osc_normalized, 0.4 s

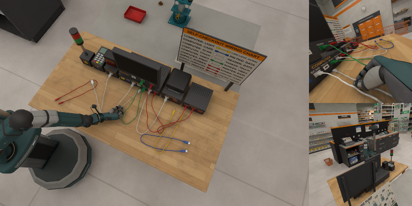R 516 536 861, 4 88 -48, 100 -5 0, 0, tips 17 38 125, 16 56 126, 7 44 74. Base. Camera 901 252 2088, -15 31 -94, 91 42 0

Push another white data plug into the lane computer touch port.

[-0.008, -0.075, 0.002, -0.010, 0.006, -0.024, 0.99, -0.001, 0.034, -0.005, 0.007, -0.035, -0.011, 0.000, 0.000, 0.000, 0.000, 0.000, 0.000]
